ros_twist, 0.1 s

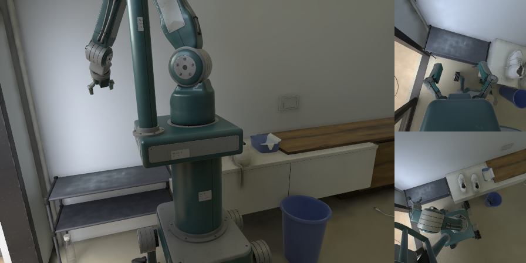R 336 284 916, 72 7 -69, 25 -96 15, 66. Base. Camera -796 236 1052, 92 -28 -29, -30 -95 -3

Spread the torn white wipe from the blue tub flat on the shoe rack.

twist: {linear: {x: 0.118, y: -0.196, z: -0.061}, angular: {x: -0.20, y: 0.29, z: -0.23}}
gripper: {position: 0.066}
cmd_vel: {linear: {x: 0.000, y: 0.000}, angular: {z: 0.00}}
